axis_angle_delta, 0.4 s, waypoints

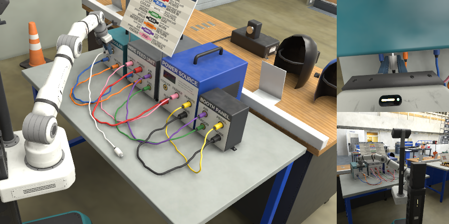R 496 642 142, 31 10 -95, 34 -94 1, 22. Base. Camera 36 -1289 1162, 33 74 -59, 93 -36 7

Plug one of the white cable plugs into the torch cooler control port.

position: 0.5 0.1 -0.1; rotation: 0.49 -0.87 -0.02 2.2; gripper: 0.0
base: 0.0 0.0 0.0
